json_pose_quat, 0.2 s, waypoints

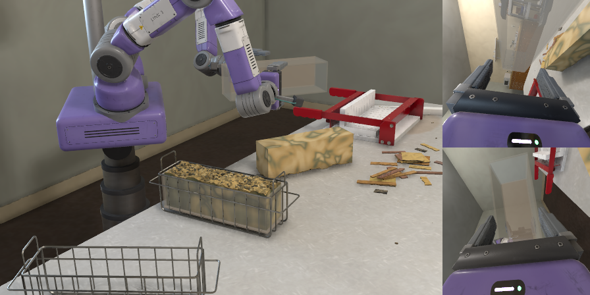R 481 -188 262, 52 85 -1, -1 -1 -100, 90. L 466 -38 263, 72 -69 0, 0 0 -100, 94. Camera 123 -1645 629, 12 93 -35, 99 -14 -4
{"right": {"position": [0.481, -0.188, 0.262], "rotation": [0.676, -0.684, 0.194, -0.191], "gripper": 0.090}, "left": {"position": [0.466, -0.038, 0.263], "rotation": [0.277, -0.277, 0.651, -0.650], "gripper": 0.094}}

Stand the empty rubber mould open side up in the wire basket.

{"right": {"position": [0.469, -0.220, 0.264], "rotation": [0.662, -0.696, 0.194, -0.200], "gripper": 0.080}, "left": {"position": [0.455, -0.002, 0.263], "rotation": [0.277, -0.276, 0.651, -0.650]}}
